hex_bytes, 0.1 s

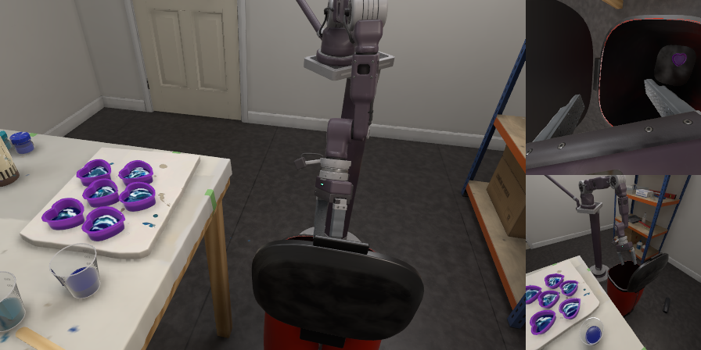R 147 601 576, -10 85 -52, -15 50 85, 98. Camera 1331, 0 58 81, 100 0 0

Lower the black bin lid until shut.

84470A7498A18278901BE
